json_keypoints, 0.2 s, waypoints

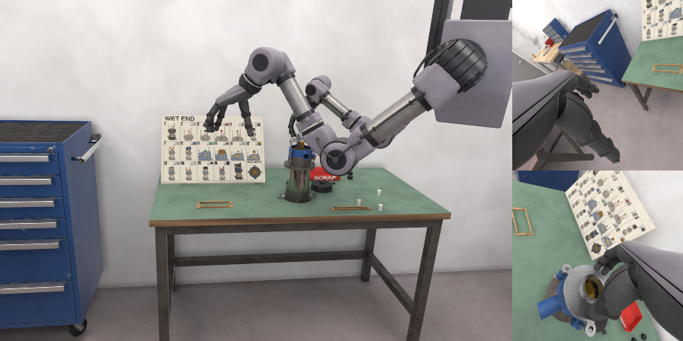R 592 -320 292, -17 3 -98, 94 -29 -17, 66, tips 15 7 124, 24 87 125, 5 88 125, -11 40 66, -27 37 60. L 590 285 412, 0 0 -100, -100 0 0, 96, tips 15 12 123, 26 -105 124, 5 -106 125, -16 -106 122, -40 -102 103. Base. Camera 32 1279 653, 41 -86 -30, -90 -44 4
{"right": {"points": [612.4, -324.1, 410.3, 551.3, -307.7, 299.6, 632.0, -332.9, 284.6], "thumb": [14.8, 6.5, 124.3], "index": [24.2, 87.2, 125.3], "middle": [5.0, 87.5, 124.9], "ring": [-11.3, 40.1, 66.0], "little": [-27.0, 37.3, 59.6]}, "left": {"points": [589.6, 285.2, 532.3, 531.6, 285.2, 412.3, 647.6, 285.2, 412.3], "thumb": [15.0, 12.0, 123.1], "index": [25.9, -105.5, 124.4], "middle": [5.0, -106.2, 125.3], "ring": [-16.1, -106.3, 121.7], "little": [-39.7, -102.0, 103.2]}, "base": [0.0, 0.0, 0.000]}

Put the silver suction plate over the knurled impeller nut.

{"right": {"points": [610.0, -324.2, 406.1, 550.8, -307.8, 294.5, 631.1, -333.2, 280.8], "thumb": [14.9, 6.5, 124.3], "index": [23.8, 86.7, 125.1], "middle": [5.0, 87.7, 124.9], "ring": [-11.4, 39.9, 66.3], "little": [-27.1, 37.3, 59.8]}, "left": {"points": [589.9, 284.9, 533.1, 531.8, 284.8, 413.2, 647.8, 284.8, 413.1], "index": [25.9, -105.4, 124.4]}, "base": [0.3, 0.2, -0.001]}
